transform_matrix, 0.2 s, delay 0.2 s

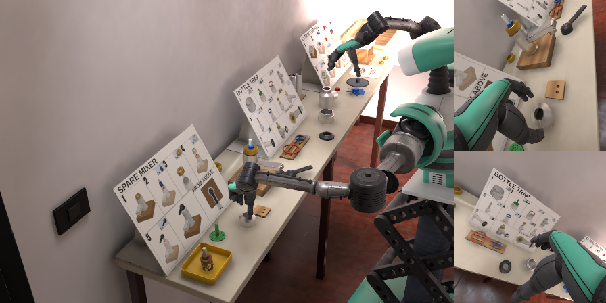R 423 -84 324, 0 0 -100, 100 0 0, 96, tips 15 -12 123, 21 106 124, 4 106 125, -13 107 122, -28 104 102. L 425 532 60, 0 0 -100, -76 65 0, 64, tips 15 -7 124, 24 -86 125, 7 -86 126, -10 -40 66, -21 -39 60. Camera -382 1601 1071, 55 -66 -51, -78 -62 -3
right matrix: 0.002 1.000 0.001 0.423 1.000 -0.002 0.000 -0.084 0.000 0.001 -1.000 0.324; gripper: 0.096; thumb: 0.015 -0.012 0.123; index: 0.021 0.106 0.124; middle: 0.004 0.106 0.125; ring: -0.013 0.107 0.122; little: -0.028 0.104 0.102
left matrix: -0.646 -0.763 0.002 0.425 -0.763 0.646 0.004 0.532 -0.004 0.001 -1.000 0.060; gripper: 0.064; thumb: 0.015 -0.007 0.124; index: 0.024 -0.086 0.125; middle: 0.007 -0.086 0.126; ring: -0.010 -0.040 0.066; little: -0.021 -0.039 0.060

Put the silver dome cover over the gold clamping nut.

right matrix: 0.003 1.000 0.000 0.423 1.000 -0.003 0.000 -0.084 0.000 0.000 -1.000 0.324
left matrix: -0.646 -0.763 0.003 0.425 -0.763 0.646 0.004 0.531 -0.005 0.000 -1.000 0.032; gripper: 0.057; thumb: 0.015 -0.013 0.124; index: 0.024 -0.083 0.125; middle: 0.007 -0.084 0.126; ring: -0.010 -0.041 0.065; little: -0.021 -0.039 0.058
